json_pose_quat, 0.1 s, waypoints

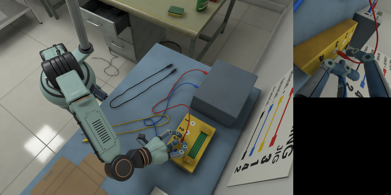R 681 -11 66, 41 81 -43, 28 34 90, 29, tips 0 29 103, 17 9 147, -17 10 146. Base. Camera 723 -209 744, -33 37 -87, 81 58 -6
{"arm": {"position": [0.681, -0.011, 0.066], "rotation": [0.100, 0.234, 0.812, 0.525], "gripper": 0.029, "thumb": [0.000, 0.029, 0.103], "index": [0.017, 0.009, 0.147], "middle": [-0.017, 0.010, 0.146]}, "base": [0.000, 0.000, 0.000]}

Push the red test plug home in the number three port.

{"arm": {"position": [0.680, -0.007, 0.079], "rotation": [0.127, 0.288, 0.851, 0.420], "gripper": 0.030, "index": [0.017, 0.009, 0.146]}}
